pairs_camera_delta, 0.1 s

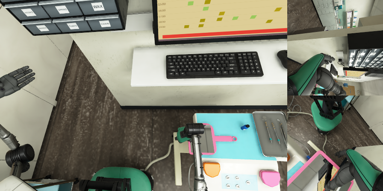R 261 245 859, 61 27 75, -79 32 53, 96, tips 14 -8 124, 24 106 124, 6 107 125, -10 40 66, -21 39 60. L -502 -74 594, 87 -17 -46, -26 63 -73, 96, tips 15 12 123, 21 -106 124, 4 -106 125, -13 -107 122, -28 -104 102. Camera 1708, -11 -41 -90

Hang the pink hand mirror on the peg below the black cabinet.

R: position x=-1 y=-4 z=-8 rotation rx=-0.1 ry=-0.5 rz=+0.1 grip=-4 thumb thumb_x=+0 thumb_y=+7 thumb_z=+1 index index_x=+0 index_y=+0 index_z=+0 middle middle_x=+0 middle_y=+0 middle_z=+0 ring ring_x=+0 ring_y=+0 ring_z=+0 little little_x=+0 little_y=+0 little_z=+0 | L: position x=+0 y=+0 z=+0
